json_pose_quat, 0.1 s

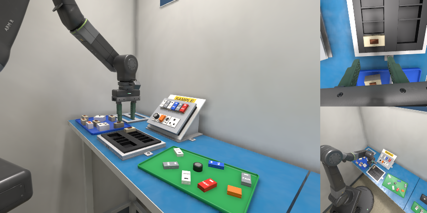R 515 -177 74, 0 0 -100, -92 40 0, 52. Camera -59 -587 248, 90 40 -17, 41 -91 4
{"arm": {"position": [0.515, -0.177, 0.074], "rotation": [0.002, -0.547, 0.837, 0.000], "gripper": 0.052}}

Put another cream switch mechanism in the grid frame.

{"arm": {"position": [0.540, -0.135, 0.073], "rotation": [0.001, -0.569, 0.822, 0.001]}}
